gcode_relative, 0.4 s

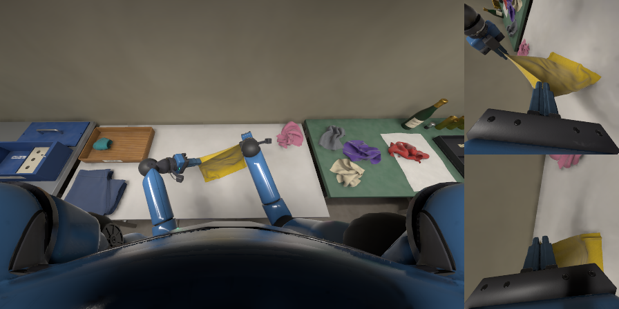R 590 -86 263, 73 -5 -68, -65 -36 -67, 6. L 450 170 261, 41 -71 -57, -28 49 -82, 2. Base. Head 0 60. Camera 96 0 946, 50 0 -87, 0 -100 0

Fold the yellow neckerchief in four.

T1 G91 G1 X19.1 Y10.6 Z-15.5 A-0.6 B0.6 C0.0 S3.0
T2 G91 G1 X18.7 Y11.1 Z-15.2 A1.6 B1.0 C-0.1 S2.9
